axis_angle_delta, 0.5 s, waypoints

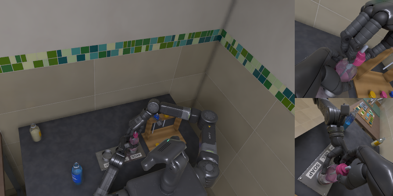R 448 -81 160, 0 -1 -100, -11 99 -1, 25, tips 15 28 124, 23 68 125, 5 68 124, -10 40 59, -21 40 54. L 450 -83 91, 16 -89 -43, -98 -18 1, 46, tips 15 -15 124, 23 -75 125, 7 -78 125, -10 -43 56, -22 -42 51. Base. Camera -320 356 1382, 60 -37 -71, -39 -91 13

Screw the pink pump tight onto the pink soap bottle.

right position: 0.1 0.0 -0.1; rotation: 0.00 0.00 -1.00 47.6; gripper: 1.1; thumb: 0.5 3.8 -1.7; index: -0.3 -2.1 -0.7; middle: 0.0 -1.8 -0.7; ring: -0.1 0.2 -0.3; little: 0.0 0.2 -0.3
left position: 0.0 0.0 -0.1; rotation: 0.46 -0.70 0.55 0.1; gripper: 3.2; thumb: 0.0 -3.4 -0.9; index: -0.2 1.8 -0.4; middle: -0.1 1.6 -0.4; ring: 0.0 0.0 0.0; little: 0.0 0.0 0.0
base: 0.0 0.0 0.0
